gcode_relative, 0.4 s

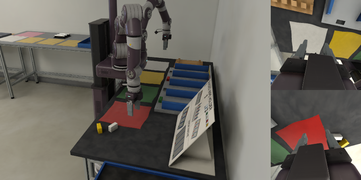R 186 -392 933, 0 1 -100, -23 -97 -1, 65. L 212 557 1034, 0 0 -100, 0 -100 0, 58. Base. Camera 466 -1407 1567, -23 87 -44, 97 26 0

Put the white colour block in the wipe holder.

T1 G91 G1 X-68.6 Y-55.6 Z-6.3 A0.1 B-0.1 C-8.8 S64.9
T2 G91 G1 X0.0 Y-0.7 Z0.4
